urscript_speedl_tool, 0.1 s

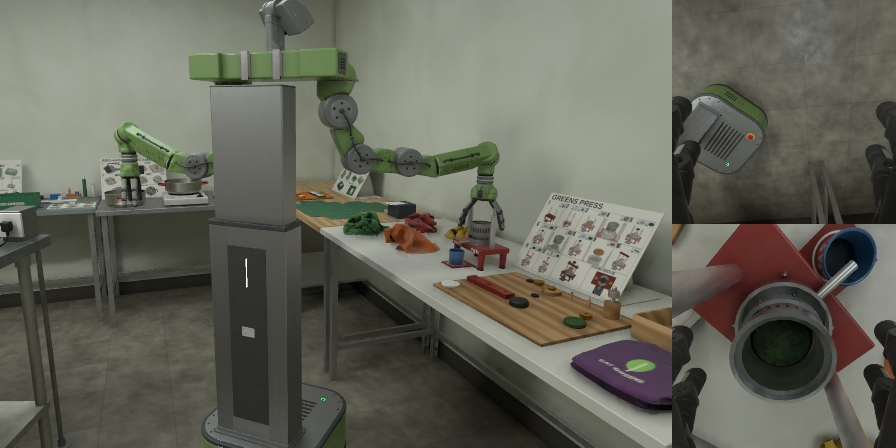R 538 382 1760, 0 100 0, -91 0 42, 126, tips 18 -73 147, 18 73 147, -18 71 147, -18 -71 147. L -780 328 1868, 0 100 0, -25 0 97, 126, tips 18 74 147, 18 -74 147, -18 -74 147, -18 74 147. Base. Camera 530, 0 22 98, 100 -1 0

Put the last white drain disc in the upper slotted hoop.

speedl(in_tool([0.001, -0.003, -0.011, 0.00, 0.00, 0.00]), a=5) # right
rq_move(0) # right
set_thumb([-0.003, 0.047, 0.005]) # right
set_index([0.000, -0.021, 0.004]) # right
set_middle([0.000, -0.033, 0.003]) # right
set_ring([0.000, 0.034, 0.002]) # right
speedl(in_tool([0.000, 0.000, 0.000, 0.00, 0.00, 0.00]), a=5) # left
rq_move(0) # left
set_thumb([0.000, 0.000, 0.000]) # left
set_index([0.000, 0.000, 0.000]) # left
set_middle([0.000, 0.000, 0.000]) # left
set_ring([0.000, 0.000, 0.000]) # left
set_base([0.000, 0.000, 0.00])
